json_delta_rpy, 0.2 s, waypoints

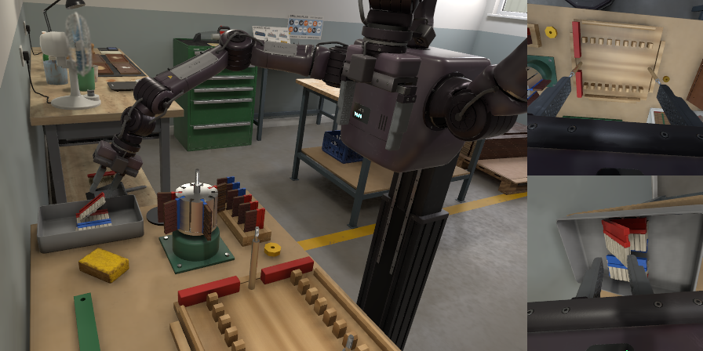R 732 -292 100, 49 -1 -87, -87 7 -49, 30. L 376 239 423, 0 0 -100, 0 100 0, 110. Base. Camera 812 688 609, -45 -79 -43, -89 46 9

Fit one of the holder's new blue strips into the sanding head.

{"right": {"position": {"x": -107.6, "y": -0.2, "z": 23.7}, "rotation": {"roll": 9.1, "pitch": 10.7, "yaw": -22.7}, "grip": 0.25}, "left": {"position": {"x": -1.9, "y": -1.1, "z": 0.8}, "rotation": {"roll": 0.0, "pitch": -0.2, "yaw": 0.0}}, "base": {"forward": -0.3, "left": -0.4, "turn_left": 0.0}}
